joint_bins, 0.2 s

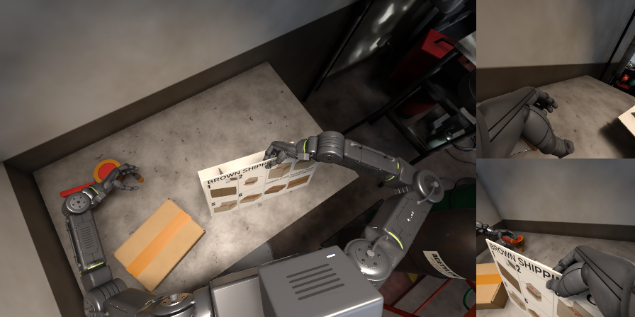R joints 61 67 -56 132 88 -57 64, 400 -105 1086, -32 60 -73, 94 26 -20, 0, tips 13 33 104, 17 43 105, 3 41 103, -10 39 102, -23 40 92. L joints 10 44 3 81 97 -68 -3, 506 332 917, -9 -79 -61, -99 10 3, 59, tips 13 -3 104, 18 -75 105, 3 -75 105, -10 -76 102, -23 -75 92. Torso joints 763. Base. Camera 193 108 1821, 31 -16 -94, -26 -96 8

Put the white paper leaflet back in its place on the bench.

128 128 127 129 129 129 125 0 127 127 129 128 128 128 128 127 127 128 128 128 128 128 128 128 128 128 128 128 128 128 190 128 128 128 128 128 128 128 128 128 128 128 128 128 128 128 128 128 128 128
